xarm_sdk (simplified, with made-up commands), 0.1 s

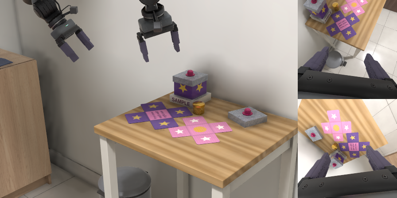R 452 -222 304, 27 4 -96, -83 52 -21, 94. L 421 143 249, 30 -54 -78, -94 -29 -16, 94. Base. Camera -576 -1151 708, 67 64 -38, 68 -73 -4
right.set_servo_cartesian([452.1, -222.0, 303.6, -167.8, 9.8, -119.7])
right.set_gripper_position(850)
left.set_servo_cartesian([420.6, 143.0, 249.1, -168.7, -36.9, -79.8])
left.set_gripper_position(850)
base.move(0.0, 0.0, 0.0)

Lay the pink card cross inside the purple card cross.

right.set_servo_cartesian([453.5, -224.6, 306.6, -167.3, 9.7, -121.7])
left.set_servo_cartesian([420.6, 143.0, 249.3, -168.7, -36.9, -79.7])
